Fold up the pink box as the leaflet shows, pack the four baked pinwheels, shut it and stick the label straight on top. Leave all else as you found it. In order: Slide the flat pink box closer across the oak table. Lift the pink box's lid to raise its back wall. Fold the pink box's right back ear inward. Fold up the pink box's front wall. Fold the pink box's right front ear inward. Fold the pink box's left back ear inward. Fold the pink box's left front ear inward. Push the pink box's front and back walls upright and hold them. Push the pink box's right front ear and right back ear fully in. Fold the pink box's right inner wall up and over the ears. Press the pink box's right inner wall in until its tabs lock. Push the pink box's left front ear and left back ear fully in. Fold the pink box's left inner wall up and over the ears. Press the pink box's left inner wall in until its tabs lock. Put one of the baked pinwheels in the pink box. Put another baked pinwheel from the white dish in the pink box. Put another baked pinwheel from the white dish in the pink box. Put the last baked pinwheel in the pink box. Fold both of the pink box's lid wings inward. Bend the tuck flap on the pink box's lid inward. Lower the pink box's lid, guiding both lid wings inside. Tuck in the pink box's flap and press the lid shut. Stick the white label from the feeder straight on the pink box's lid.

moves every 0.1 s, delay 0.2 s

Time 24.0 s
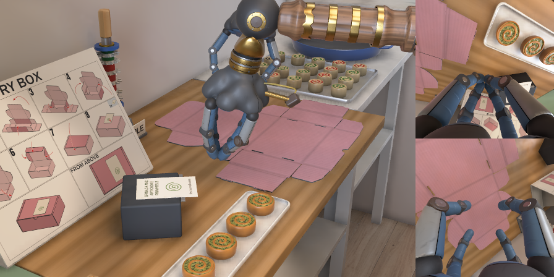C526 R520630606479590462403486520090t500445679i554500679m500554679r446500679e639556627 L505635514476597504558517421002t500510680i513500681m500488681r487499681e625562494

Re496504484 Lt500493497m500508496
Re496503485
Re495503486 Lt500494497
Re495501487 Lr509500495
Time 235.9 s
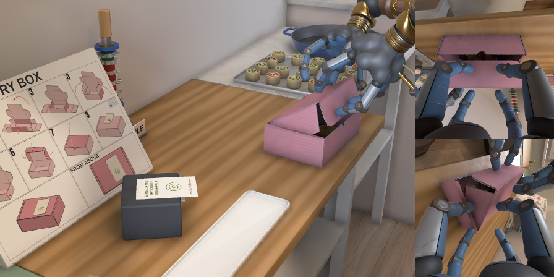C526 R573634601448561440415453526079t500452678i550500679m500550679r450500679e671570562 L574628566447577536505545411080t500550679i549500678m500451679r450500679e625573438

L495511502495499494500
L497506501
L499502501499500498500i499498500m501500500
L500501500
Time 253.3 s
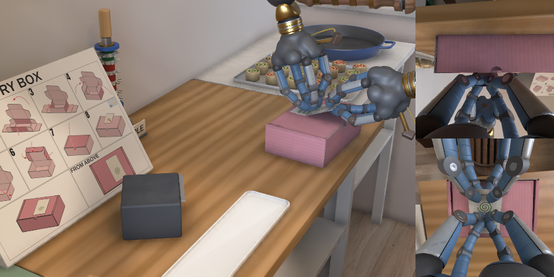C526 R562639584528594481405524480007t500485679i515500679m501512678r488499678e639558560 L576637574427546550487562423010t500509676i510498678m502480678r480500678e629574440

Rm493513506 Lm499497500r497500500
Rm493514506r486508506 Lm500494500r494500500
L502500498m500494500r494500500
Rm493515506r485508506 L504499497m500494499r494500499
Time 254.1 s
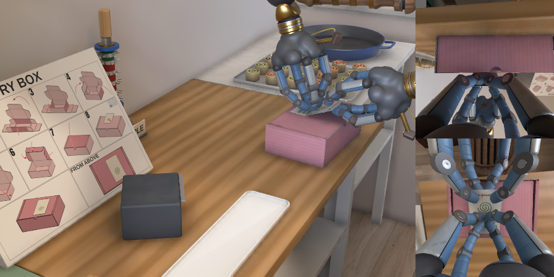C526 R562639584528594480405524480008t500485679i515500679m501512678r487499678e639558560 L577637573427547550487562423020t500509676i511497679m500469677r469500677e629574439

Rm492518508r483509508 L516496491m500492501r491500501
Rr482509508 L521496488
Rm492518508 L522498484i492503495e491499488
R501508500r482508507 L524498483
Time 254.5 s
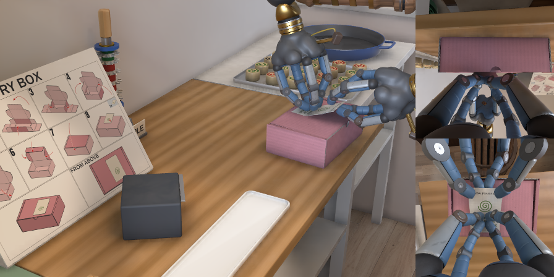C526 R562639584528594480405524480008t500485679i515500679m500513678r487500678e639558560 L582636570427546550487562423029t500508676i510497678m500459679r459500679e627573435

Rm493518507r482508507 L526498482
L526497482
Rm493519508 L523498485
Rm494520508r481508508 L518498489e504500493
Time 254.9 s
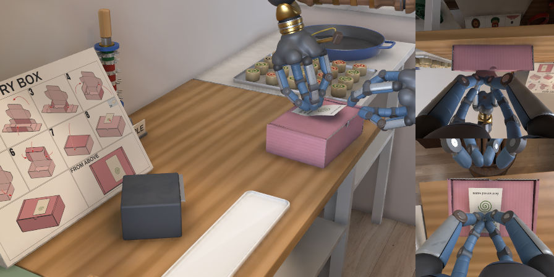C526 R562639583528594481405524480008t500485679i515500679m500513678r487500678e638558560 L593635562427546550487562423031t500508676i510497677m500458679r457500679e624572429

L510499493e506500495
Rr480508508
Rm494521508
hold
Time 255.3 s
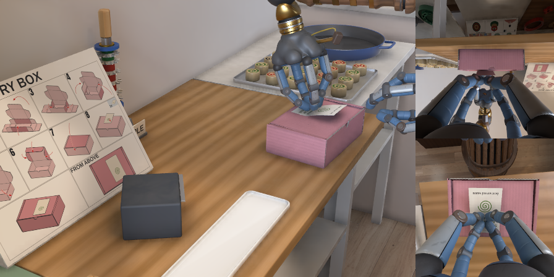C526 R562639583528594481405524480008t500485679i515500679m499513678r487500678e638558560 L599635558427546550487562423031t500508676i510497677m500458679r457500679e625572427

hold
Rm494522508r479508508
R501506500
R501503500m494522509
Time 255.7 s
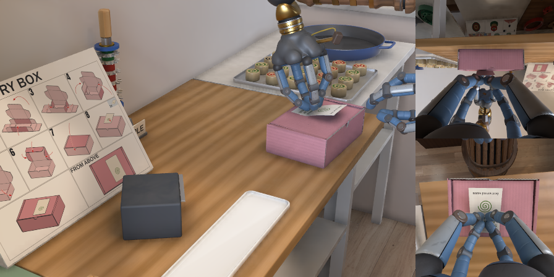C526 R562639583528594481405524480009t500485679i515500679m499513678r487500678e638558560 L599635558427546550487562423031t500508676i510497677m500458679r457500679e625572427

R501499500r479507508
R502494500m496520508
R503492500502500503500r484504506 L501500500
R504493498506500508500m499511503r490502503
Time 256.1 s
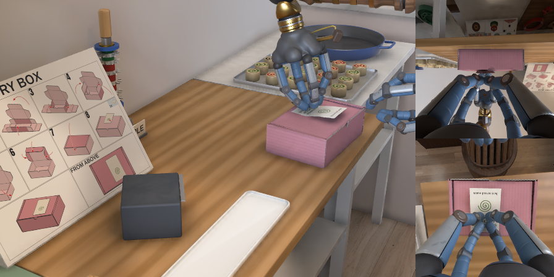C526 R562636584528594481405524480019t500485679i515500679m496523683r476505683e639558560 L599635558427547550487562423031t500508676i510497677m500458679r457500679e625572427

R506495496509500512500m500503501r498501501
R508496495510499515500m503490496r511495496
R507497495509499514500m504484494r516493494
R505499496508500512500m504485494r514494494
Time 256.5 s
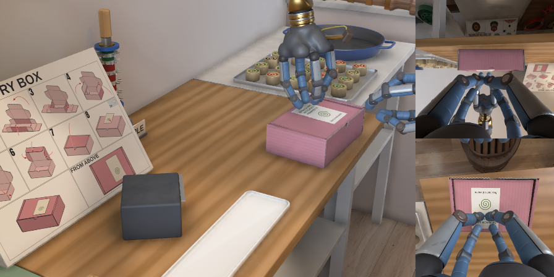C526 R563634583512599492402510481026t500485679i515500679m496530685r471506685e654566555 L599635558427547550487562423031t500508676i510497677m500458679r457500679e625572427

R503499498505500508500m502491496
Rr504499498
hold
hold
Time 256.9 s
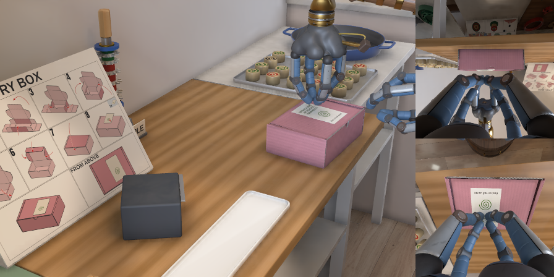C526 R564634582500600500402500482011t500485679i515500679m500516679r484500679e664569552 L599635558427546550487562423031t500508676i510497677m500458679r457500679e625572427

Rm500499500
R501500499t500494500i506500500m500505500r494500500 Lt500515502i520503501m500513500r514500500
R500502500t500489500i512500500m500511500r489500500 Lt500521503i521503502m500508500r508500500
R500503500t500490500r489500500 Lt500524504i522502502m500505500
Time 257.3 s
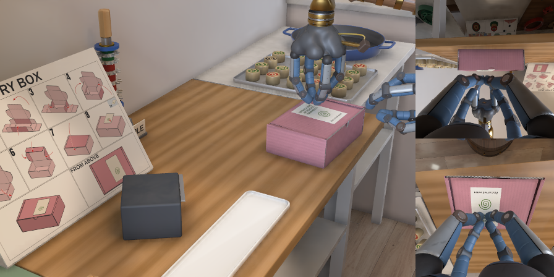C526 R564634582500600500402500482013t500484679i515500679m500516679r484500678e664569552 L599635558427546550487562423032t500511676i512498677m500460679r460500679e625572427

R499504501t500494500 Lt500514501i513501501
R499506500
R500509500 Li503500500
R500510500
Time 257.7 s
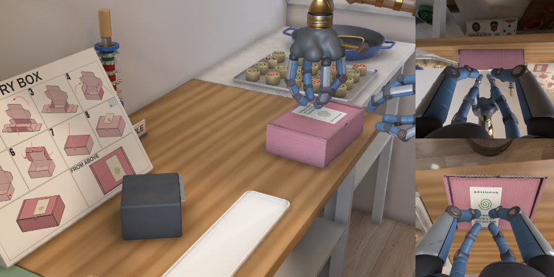C526 R564637583500600500402500482033t500474679i526500679m500526679r474500678e663569552 L599635558427547550487562423050t500535679i534500679m500465679r466500679e625572427

R501511500
R501509499
R502509499m500502501
R503505499500500500500r499501501
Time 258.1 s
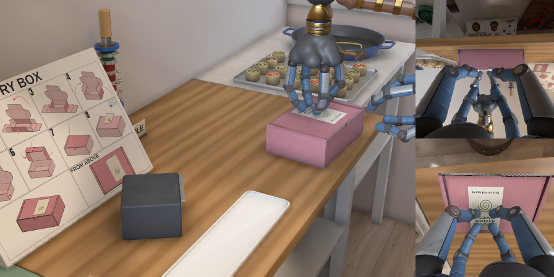C526 R563639583500600500402500482032t500473679i526500679m500525678r474499678e663569553 L599635558427546550487562423050t500535679i535500679m500465679r466500679e625572427

R503499499m500503501
R504493498r499501502
R506488496m500502501
R511489492m500500501r501500500
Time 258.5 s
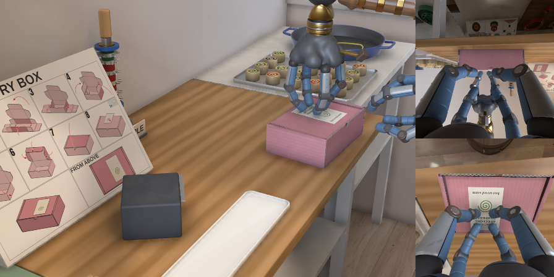C526 R564638583499600500402499482034t500474679i526500679m500527679r473500679e664569552 L599635558427547550487562423050t500535679i535500679m500465679r466500679e625572427

R517496489m500499500r501500499
R517502489
R514505491
R508508495
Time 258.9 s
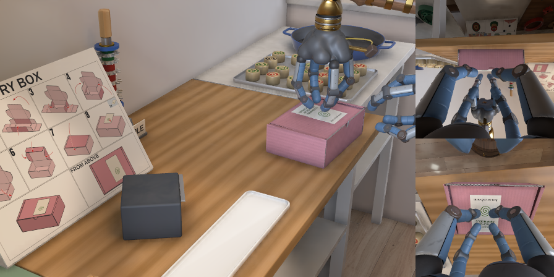C526 R570636579499600500402499482034t500474679i526500679m500527679r474500679e670571551 L599635558427546550487562423050t500535679i535500679m500465679r466500679e625572427

R503511498
R501510499
R501507500
R502505499m499502501
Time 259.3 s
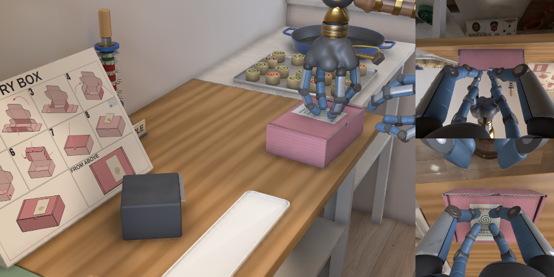C526 R571640577499600500402499482032t500474679i526500679m501525678r474499678e672571551 L599635558427546550487562423050t500535679i535500679m500465679r466500679e625572427

R502500499r498501501
R503493501
R506484504r499501501
R514476510r500500501
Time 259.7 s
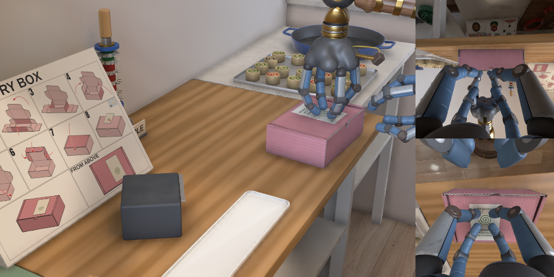C526 R572638578500600500402500482034t500473679i526500679m500527679r473500679e673572551 L599635558427547550487562423050t500535679i535500679m500465679r466500679e625572427

R525474518
R532474524r501500500
R534474526
R531476524
